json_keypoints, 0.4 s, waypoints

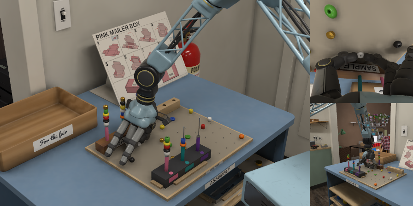R 743 213 17, 10 12 -99, -48 87 6, 15, tips 0 -22 158, 30 125 157, 0 16 160, -30 125 157. Camera -453 796 919, 77 -42 -49, -47 -88 1
{"arm": {"points": [731.2, 199.0, 135.6, 751.4, 198.1, 16.0, 734.7, 228.5, 18.0], "thumb": [0.0, -22.2, 157.8], "index": [30.3, 124.7, 156.8], "middle": [0.0, 15.8, 160.4], "ring": [-30.3, 124.6, 157.1]}}

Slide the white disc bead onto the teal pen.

{"arm": {"points": [731.2, 199.4, 138.9, 750.9, 199.4, 19.3, 734.9, 228.5, 21.3], "thumb": [0.0, -22.6, 156.5], "index": [30.3, 116.8, 163.7], "middle": [0.0, 13.8, 158.4], "ring": [-30.3, 118.2, 162.5]}}
